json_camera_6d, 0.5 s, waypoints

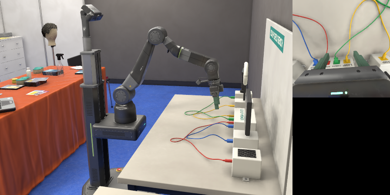R 405 41 1776, 19 95 24, 28 -29 92, 80. Base. Camera 1472, -3 -96 -28
{"arm": {"position": [0.405, 0.041, 1.776], "rotation": [-0.941, 0.111, 0.319, 0.277, -0.285, 0.917], "gripper": 0.080}, "base": [0.000, 0.000, 0.000]}

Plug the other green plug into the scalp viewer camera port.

{"arm": {"position": [0.326, -0.008, 1.831], "rotation": [-0.942, 0.107, 0.318, 0.277, -0.286, 0.917], "gripper": 0.080}, "base": [0.000, 0.000, 0.000]}
